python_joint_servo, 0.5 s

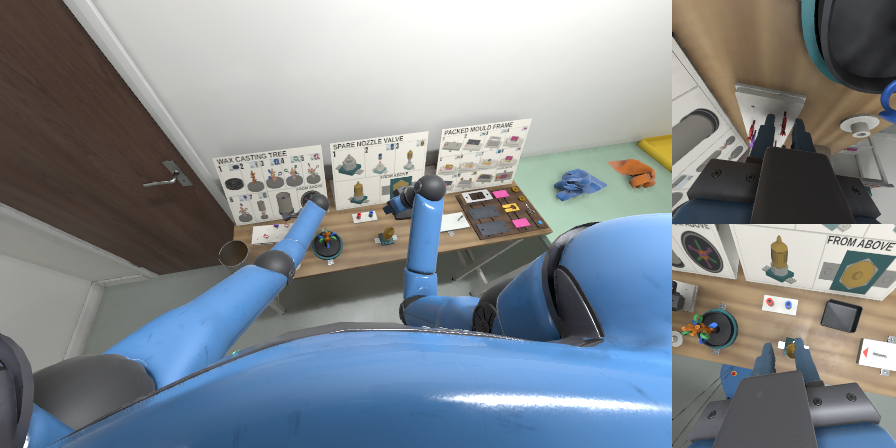R joints 16 6 118 15 -104 -30, 510 -283 218, 39 15 -91, 35 -94 0, 30. L joints -27 36 38 -27 -87 -62, 566 82 40, 3 50 -87, -100 7 0, 27. Torso joints 815. Base. Camera 97 -11 875, 50 -9 -86, -17 -99 0
right.servo_j([0.283, 0.103, 2.068, 0.259, -1.810, -0.528])
right.gripper.move(0.030)
left.servo_j([-0.473, 0.629, 0.659, -0.479, -1.519, -1.084])
left.gripper.move(0.027)
torso.move(0.815)
base.move(0.000, 0.000, 0.000)

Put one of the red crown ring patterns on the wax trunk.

right.servo_j([0.283, 0.104, 2.066, 0.260, -1.809, -0.528])
left.servo_j([-0.475, 0.640, 0.630, -0.479, -1.503, -1.075])
left.gripper.move(0.000)
